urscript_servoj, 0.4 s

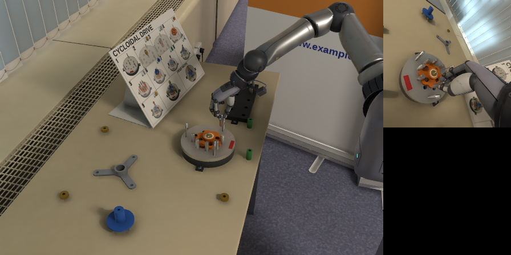R joints 134 52 39 111 93 35 -152, 518 -139 122, 0 0 -100, 88 47 1, 4, tips 13 31 104, 20 45 106, 5 48 106, -8 36 48. Torso joints 754. Base. Camera 306 917 903, 22 -76 -61, -96 -28 0
servoj([2.3395, 0.9064, 0.6888, 1.9443, 1.6183, 0.6054, -2.6607])
rq_move(244)
set_thumb([0.013, 0.031, 0.104])
set_index([0.020, 0.045, 0.106])
set_middle([0.005, 0.048, 0.106])
set_ring([-0.008, 0.036, 0.048])
set_torso([0.754])
set_base([0.000, 0.000, 0.0000])

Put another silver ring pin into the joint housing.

servoj([2.2916, 0.8963, 0.6693, 1.9516, 1.5612, 0.5474, -2.6418])
rq_move(255)
set_thumb([0.012, 0.039, 0.102])
set_index([0.019, 0.042, 0.104])
set_middle([0.005, 0.043, 0.103])
set_base([0.000, 0.000, 0.0001])
